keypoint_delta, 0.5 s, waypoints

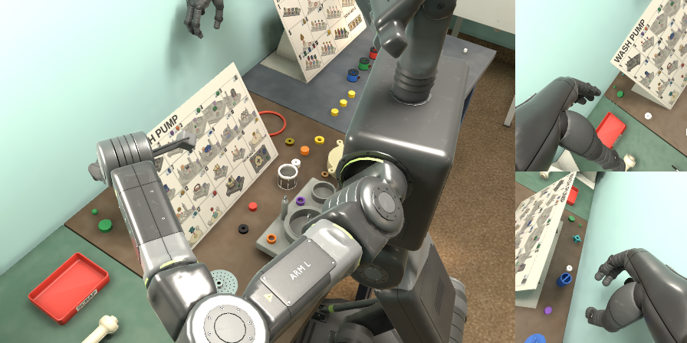R -125 772 1250, 0 100 1, -77 1 -64, 42, tips 15 18 124, 23 76 125, 6 75 125, -10 40 66, -22 39 60. L -222 745 649, 0 100 1, 49 1 -87, 96, tips 15 12 123, 21 -106 124, 4 -106 125, -13 -107 122, -28 -104 102. Base. Camera 1927, 0 72 69, 100 -1 0

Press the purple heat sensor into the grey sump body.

R505501505502500501495499496t500500500m500499500r500500499l500500499 L504498505500500499500500499 B500499499
